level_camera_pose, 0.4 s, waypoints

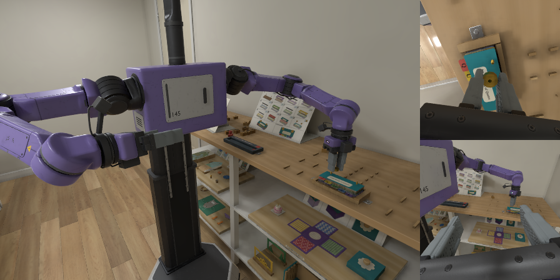R -114 178 514, 72 7 69, 68 -23 -69, 94. L 455 426 784, 0 100 0, 99 0 15, 24. Base. Camera 505, -2 35 94, 100 5 0
R471544378572507569568477431094 L614606446500600500599500515024 B500500500

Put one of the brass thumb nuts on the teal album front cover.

R472544378 L613607448500600500599500515000 B501500500
